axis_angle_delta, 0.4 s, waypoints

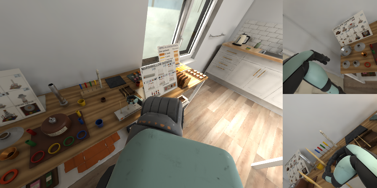R 255 -479 122, 76 65 2, 65 -75 -8, 0, tips 15 32 91, 17 43 92, 5 37 56. L 414 145 519, 0 0 -100, -100 0 0, 81, tips 13 10 103, 18 -89 104, 3 -90 105. Base. Head -73 42. Camera 68 -80 618, 15 -71 -69, -95 -30 10

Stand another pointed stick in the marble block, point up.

right position: 0.0 0.0 -0.5; thumb: 0.0 0.2 -0.1; index: -0.1 -0.2 -0.1; middle: 0.0 0.0 0.0
left position: 0.0 0.0 0.0
